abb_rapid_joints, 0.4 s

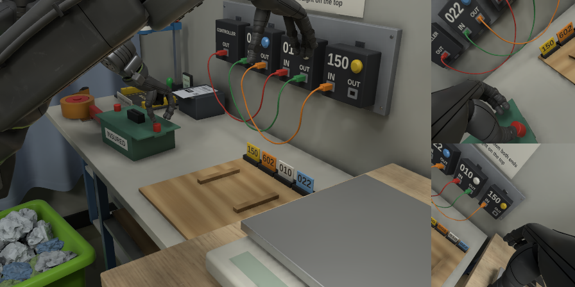R joints 138 42 -118 102 94 -68 58, 543 -168 345, 0 0 -100, 100 0 0, 81, tips 13 -10 103, 18 89 104, 3 90 105, -11 90 102, -24 88 86. L joints 111 60 -123 123 52 -63 84, 507 241 113, 1 0 -100, -99 -15 -1, 26, tips 12 -20 104, 20 -59 105, 5 -59 106, -8 -34 54, -18 -33 49. Torso joints 690. Base. Camera 75 -754 512, 47 79 -40, 86 -52 -1
T_ROB_R: MoveAbsJ [138.4,41.5,-118.2,102.1,94.4,-68.3,57.7], vmax, fine, tool0;
T_ROB_R: g_MoveTo 80.6;
T_ROB_R: Set_thumb [12.5,-10.4,103.3];
T_ROB_R: Set_index [17.7,89.0,104.3];
T_ROB_R: Set_middle [3.3,89.6,105.3];
T_ROB_R: Set_ring [-10.5,89.9,102.2];
T_ROB_R: Set_little [-23.7,87.8,85.8];
T_ROB_L: MoveAbsJ [111.1,59.6,-123.1,122.5,51.5,-62.8,83.9], vmax, fine, tool0;
T_ROB_L: g_MoveTo 25.8;
T_ROB_L: Set_thumb [12.2,-20.5,104.4];
T_ROB_L: Set_index [20.0,-58.8,105.2];
T_ROB_L: Set_middle [4.8,-58.9,105.7];
T_ROB_L: Set_ring [-8.5,-33.6,53.9];
T_ROB_L: Set_little [-18.4,-33.1,49.1];
Set_torso [690.1];
Set_base [0.0,0.0,0.0];

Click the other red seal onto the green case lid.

T_ROB_R: MoveAbsJ [138.3,41.5,-118.2,102.3,94.2,-68.2,57.8], vmax, fine, tool0;
T_ROB_L: MoveAbsJ [110.3,58.3,-124.5,119.4,51.3,-59.9,83.4], vmax, fine, tool0;
T_ROB_L: g_MoveTo 25.9;
T_ROB_L: Set_thumb [12.5,-20.6,104.4];
T_ROB_L: Set_index [20.0,-58.9,105.2];
T_ROB_L: Set_middle [4.8,-59.0,105.7];
T_ROB_L: Set_ring [-8.5,-33.6,55.9];
T_ROB_L: Set_little [-17.5,-33.5,49.0];
Set_torso [691.5];
